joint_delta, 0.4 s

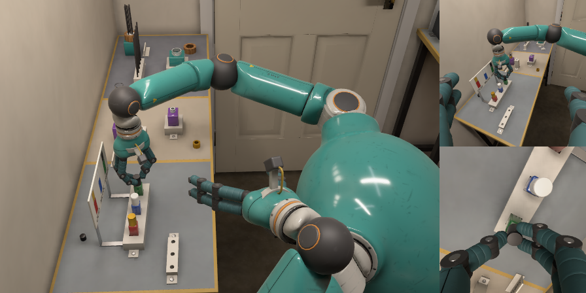R joints 124 39 -72 72 -83 99 -164, 574 -26 89, 0 -1 -100, 70 72 -1, 9, tips 0 -14 145, 12 13 146, -12 12 146. L joints 80 81 49 138 -57 95 -55, 271 204 373, 64 -69 -33, -76 -62 -17, 126, tips 0 75 145, 12 -74 147, -12 -74 147. Torso joints 359. Base. Camera 164 754 937, 18 -73 -66, -97 -24 0

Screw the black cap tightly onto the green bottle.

R504501492501506497797491t500511495i500491497m500490496
